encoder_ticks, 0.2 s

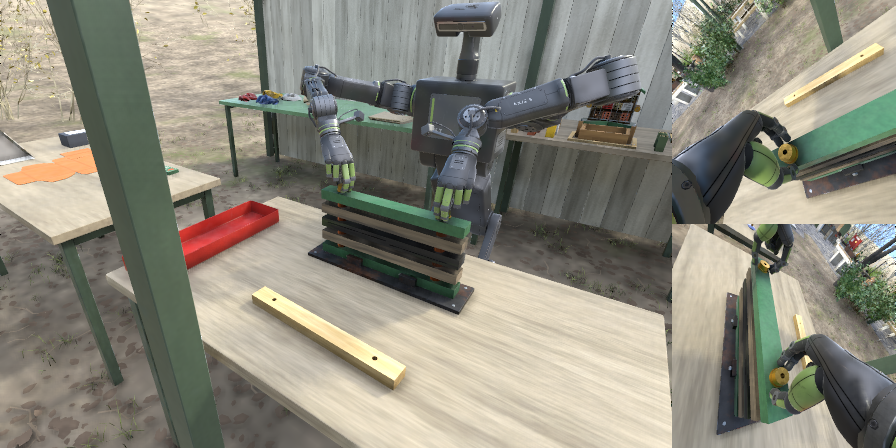R joints 109 48 -111 99 109 -46 -13, 510 -148 1015, -1 -1 -100, 54 84 -1, 37, tips 15 21 124, 24 72 125, 6 72 125, -10 41 66, -21 39 59. L joints 120 38 -122 114 68 -64 89, 509 153 1015, -1 0 -100, -99 -13 1, 36, tips 15 -22 124, 24 -72 125, 6 -72 125, -10 -41 66, -22 -39 59. Torso joints 427. Base. Camera 1331 424 1399, -72 -52 -45, -59 81 0
3285,2598,789,3177,3288,1524,1900,37,15,21,124,24,72,125,6,72,125,-10,41,66,-21,39,59,3412,2478,660,3340,2819,1315,3062,36,15,-22,124,24,-72,125,6,-72,125,-10,-41,66,-22,-39,59,427,0,0,2048

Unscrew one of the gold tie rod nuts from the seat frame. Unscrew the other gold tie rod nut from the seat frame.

3374,2582,682,3252,3111,1584,2263,37,15,20,124,24,72,125,6,72,125,-10,41,66,-22,39,59,3415,2538,648,3342,2835,1446,2843,35,15,-22,124,24,-72,125,6,-72,125,-10,-41,66,-21,-39,60,427,0,0,2048
